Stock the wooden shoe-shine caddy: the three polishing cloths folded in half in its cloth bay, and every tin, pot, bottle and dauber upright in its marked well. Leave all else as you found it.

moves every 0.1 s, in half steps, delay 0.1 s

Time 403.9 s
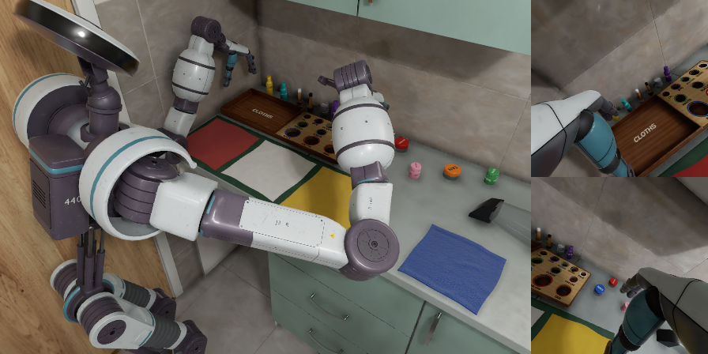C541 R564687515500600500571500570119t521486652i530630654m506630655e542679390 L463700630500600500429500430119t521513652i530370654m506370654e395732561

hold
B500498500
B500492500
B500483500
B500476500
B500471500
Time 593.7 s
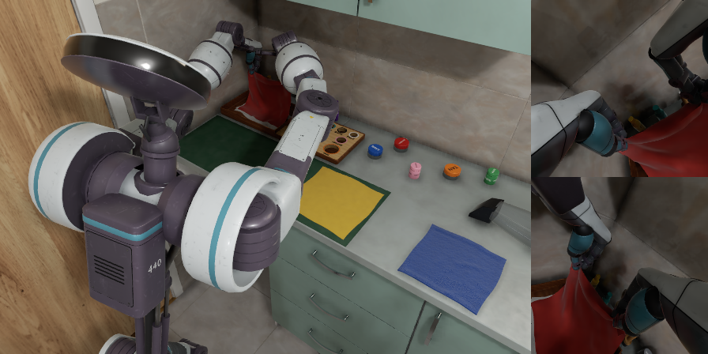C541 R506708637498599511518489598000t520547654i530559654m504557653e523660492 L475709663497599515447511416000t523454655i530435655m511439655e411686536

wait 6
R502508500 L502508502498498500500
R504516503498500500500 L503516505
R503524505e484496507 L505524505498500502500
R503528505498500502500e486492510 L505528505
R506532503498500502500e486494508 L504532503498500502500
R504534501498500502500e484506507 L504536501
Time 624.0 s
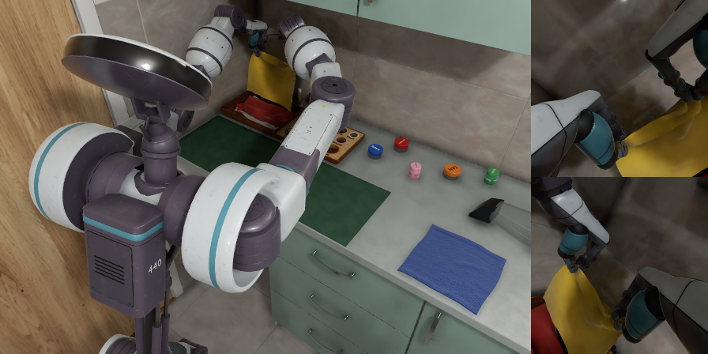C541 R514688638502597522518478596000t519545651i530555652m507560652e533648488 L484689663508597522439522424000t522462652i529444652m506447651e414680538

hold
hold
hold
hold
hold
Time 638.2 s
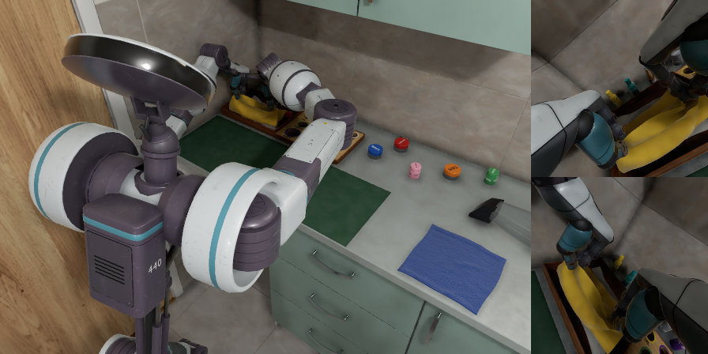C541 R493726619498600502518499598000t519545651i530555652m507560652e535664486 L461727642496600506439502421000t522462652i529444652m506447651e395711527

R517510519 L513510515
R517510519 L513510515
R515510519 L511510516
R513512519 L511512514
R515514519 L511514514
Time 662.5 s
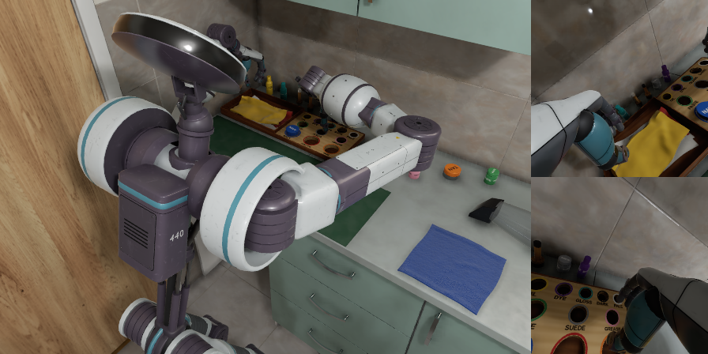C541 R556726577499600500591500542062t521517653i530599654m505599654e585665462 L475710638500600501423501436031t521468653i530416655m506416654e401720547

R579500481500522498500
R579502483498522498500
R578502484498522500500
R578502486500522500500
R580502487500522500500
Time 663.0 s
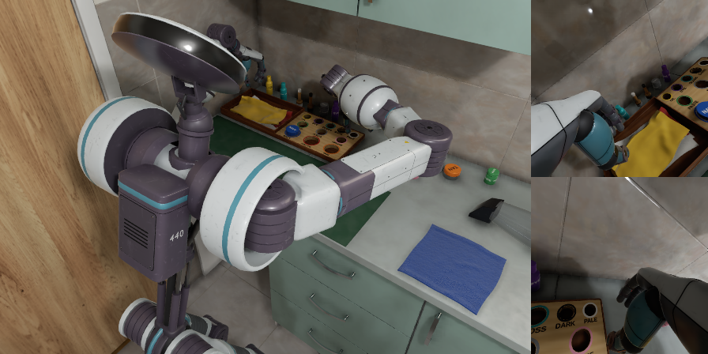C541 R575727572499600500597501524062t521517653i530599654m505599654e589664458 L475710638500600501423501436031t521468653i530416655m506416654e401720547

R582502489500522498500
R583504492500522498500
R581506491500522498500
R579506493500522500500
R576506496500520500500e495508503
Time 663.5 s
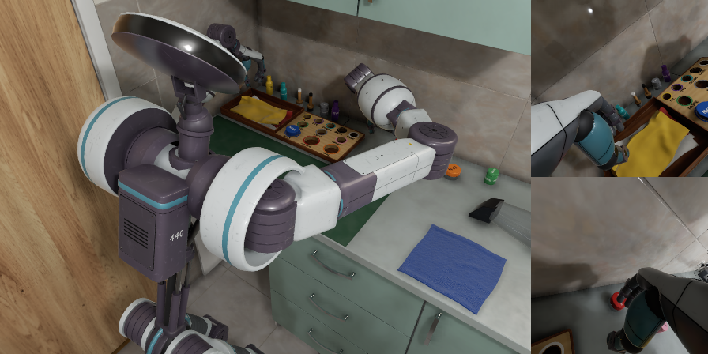C541 R600728569499600500600501501062t521517653i530599654m505599654e590664455 L475710638500600501423501436031t521468653i530416655m506416654e401720547

R567506499500518498500
R555508498500516498500
R543506500500512498500
R533504500500508498500
R518502499500504498500
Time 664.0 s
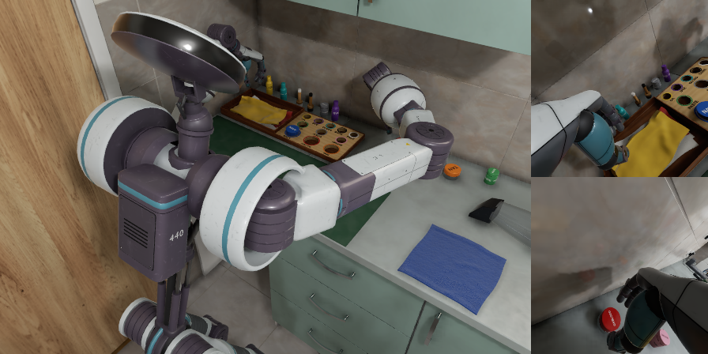C541 R613729569499600500599501489062t521517653i530599654m505599654e589665457 L475710638500600500423500436031t521468653i530416655m506416654e401720547

R506502499
hold
hold
R500506500
R500514500
R498522500
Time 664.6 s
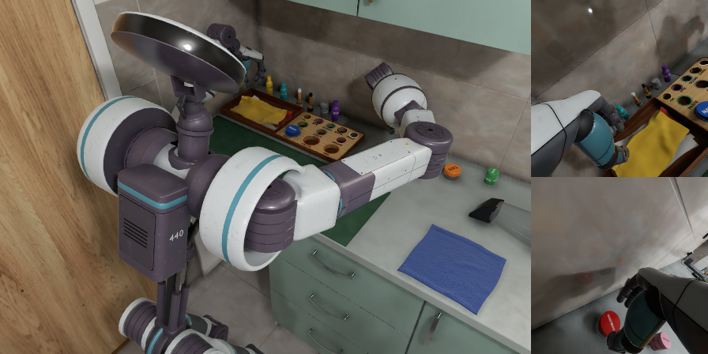C541 R615730569500600500599500488062t521517653i530599654m505599654e589665457 L475710638500600501423501436031t521468653i530416655m506416654e401720547

R498526500
R498526500
R500526500
R500526500
R500528500
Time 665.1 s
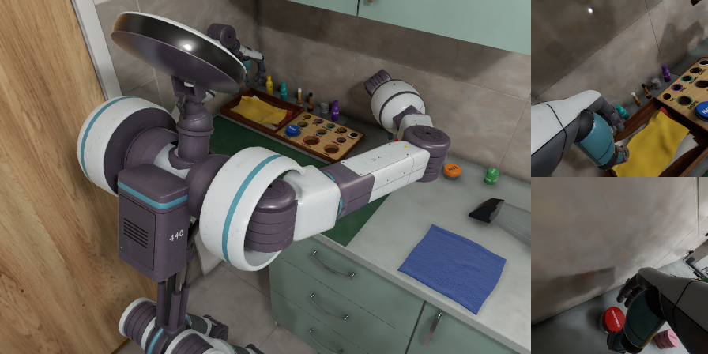C541 R615736569500600500599500488062t521517653i530599654m505599654e588668457 L475710638500600501423501436031t521468653i530416655m506416654e401720547

R500524500
R500518500
hold
hold
R500500500
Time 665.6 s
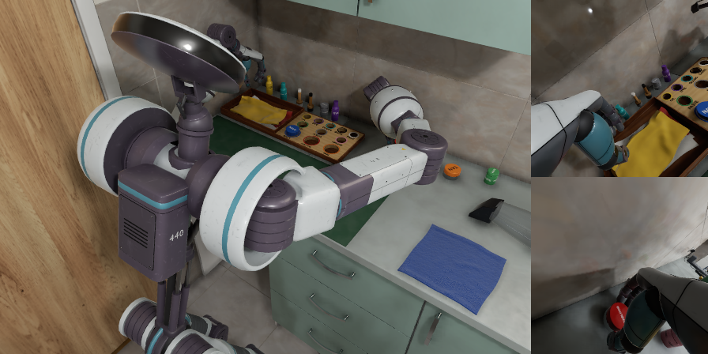C541 R615742569500600500599500488062t521517653i530599654m505599654e587671458 L475710638500600501423500436031t521468653i530416655m506416654e401720547

hold
Rt500501500i500498500m500498500
Rt500505500i500495500m500495500
hold
Rt500505500i500495500m500495500
Rt500504500i500495500m500495500
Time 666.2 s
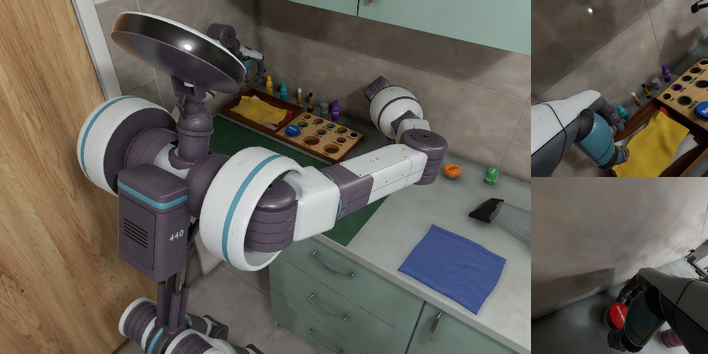C541 R615742569500600500599500488054t521521653i530595655m505594654e587671458 L475710638500600500423501436031t521468653i530416655m506416654e401720547

Ri500495500m500495500
Rt500499500i499500500m500495500
Rt501500500i500499500m501500500
Rt500505500i500497500m501500500
Rt501511499i500494499m500499499
Rt500513498i500493499m500497499
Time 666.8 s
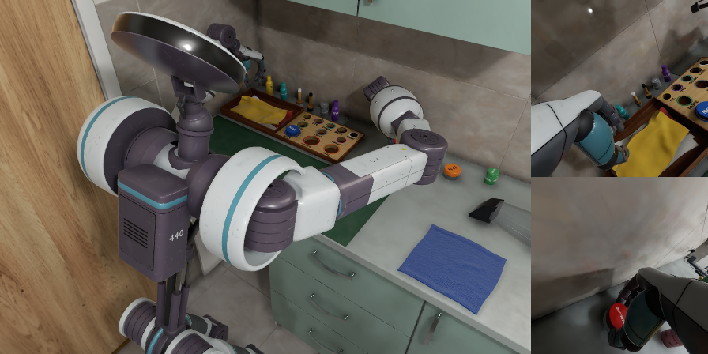C541 R615742569500600500599500488049t522522653i530591655m506590655e587671458 L475710638500600501423501436031t521468653i530416655m506416654e401720547

hold
Rt501512498i500491498m500495499
hold
hold
R500486500
R500472500
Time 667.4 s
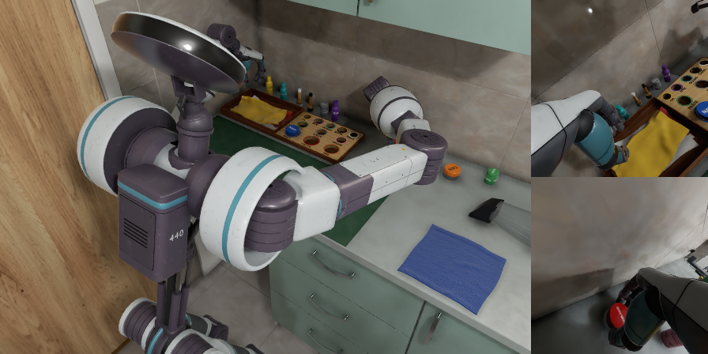C541 R615742569500600500599500488046t521524653i530591654m506590654e587671458 L475710638500600501423501436031t521468653i530416655m506416654e401720547

R496466499
R488470500500498500500
R467474502500492500500
R446476506498486500500
R427480506498482500500
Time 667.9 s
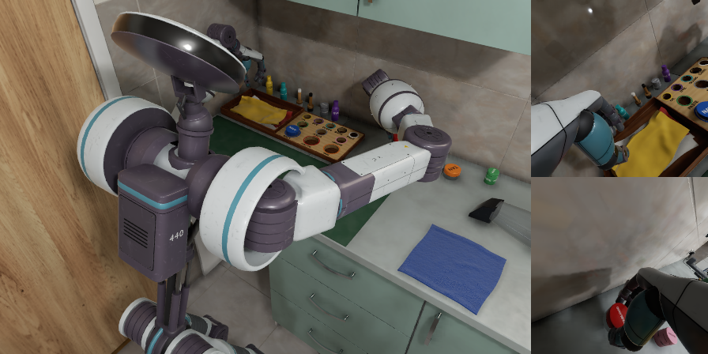C541 R610734569500600500600500492046t521524653i530590654m506589654e589667456 L475710638500600500423500436031t521468653i530416655m506416654e401720547

R417482508500478502500
R419490509500480502500
R425494508500482502500
R429498507500482502500e497508504
R429498507500482502500
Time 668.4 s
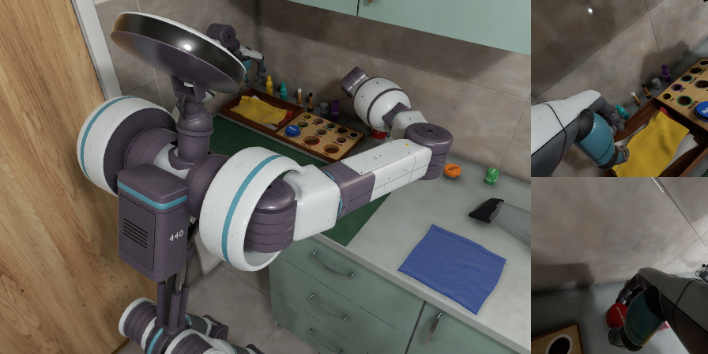C541 R589731572500600500599500510046t521524653i530590654m506589654e589666457 L475710638500600500423500436031t521468653i530416655m506416654e401720547

R429500507500482502500
R429496509500482500500
R427496508500482500500
R425498508500480502500
R429498509500480502500
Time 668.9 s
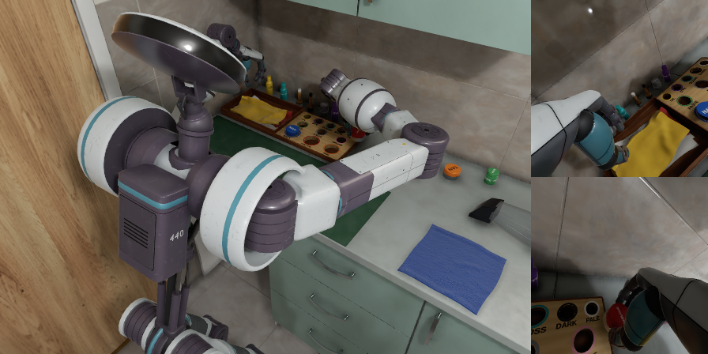C541 R569730574500600500596500527046t521524653i530590654m506589654e587667460 L475710638500600500423500436031t521468653i530416655m506416654e401720547

R431500509500482502500
R429500509500482500500
R427500510500482500500
R422502514500480502500
R417504517500478502500
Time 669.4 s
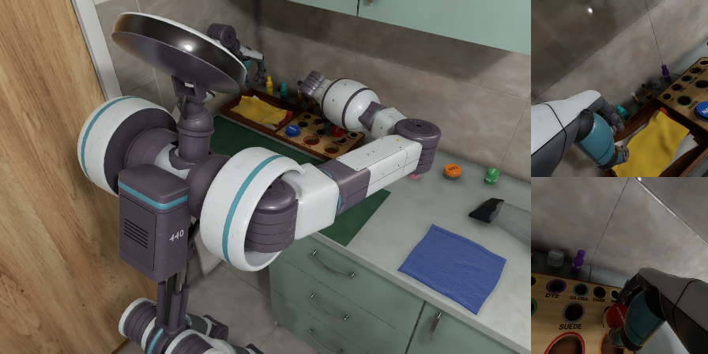C541 R552730576500600500591500542046t521524653i530590654m506589654e584666464 L475710638500600500423500436031t521468653i530416655m506416654e401720547

R417506517500480500500
R426508516500482500500
R447510510500486502500e482514517
R470512507500492502500
R489516502
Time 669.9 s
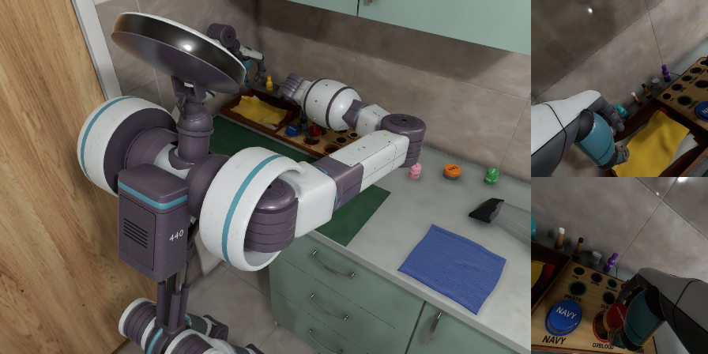C541 R532732580500600499582500557046t521523653i530590654m506589654e577668471 L475710638500600501423501436031t521468653i530416655m506416654e401720548

R498516502502498500500
R500514500
R500508498
R500504498
hold
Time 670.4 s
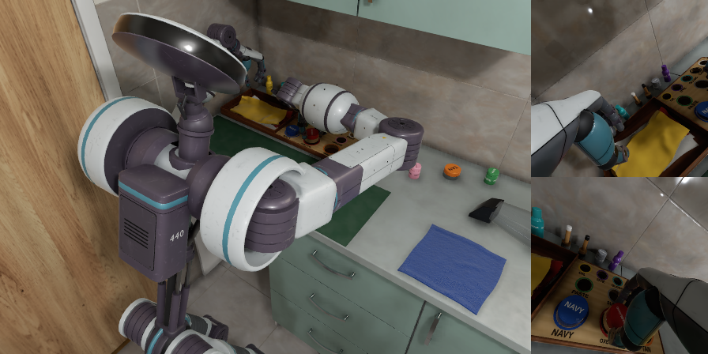C541 R530736580500600500581500559046t521524653i530590654m506589654e577670471 L475710638500600501423501436031t521468653i530416655m506416654e401720548

hold
hold
R500502500
R500504498
R500506498
R500506500
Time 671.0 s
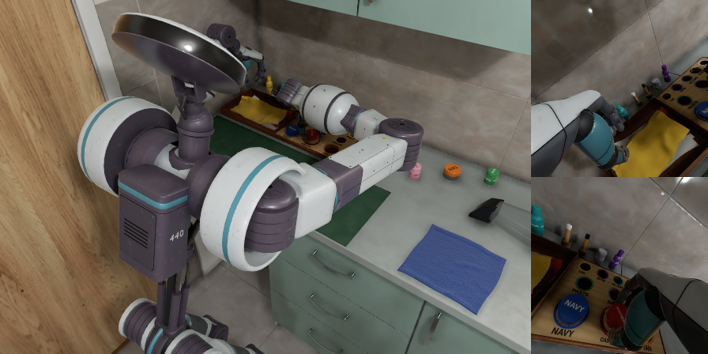C541 R530737580499600500581500559046t521524653i530590654m506589654e577671471 L475710638500600500423501436031t521468653i530416655m506416654e401720548

R500506500
R500506500
R500506500
R500506500
R500504500
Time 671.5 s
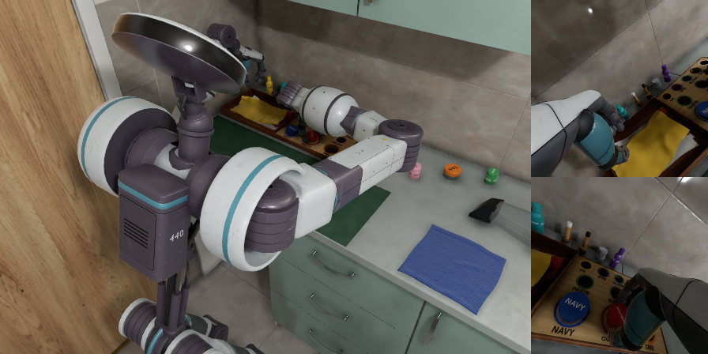C541 R530738580499600500581500559046t521524653i530590654m506589654e577671471 L475710638500600500423501436031t521468653i530416655m506416654e401720548

R500504500
hold
hold
hold
R500502500
R500506500
